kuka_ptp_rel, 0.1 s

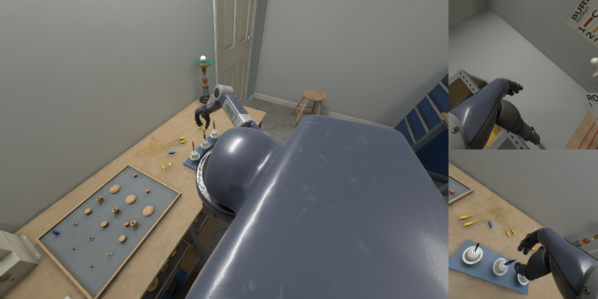R joints 91 63 -55 59 69 -69 -31, 396 -679 200, 3 2 -100, 96 -26 2, 24, tips 15 27 125, 24 66 125, 6 66 125, -10 40 66, -22 39 59. L joints 82 28 -72 134 -39 -82 33, 398 457 393, 34 71 -62, -45 -46 -77, 96, tips 15 12 123, 21 -106 124, 4 -106 125, -13 -107 122, -28 -104 102. Torso joints 609. Base. Head -70 46. Camera 59 -77 721, 24 -65 -72, -94 -34 0

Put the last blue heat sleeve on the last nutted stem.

R: PTP_REL {A1 0.00, A2 -0.02, A3 0.02, A4 0.06, A5 -0.05, A6 -0.02, A7 0.04}
SET_base({forward 0.0, left 0.0, turn_left 0.42})
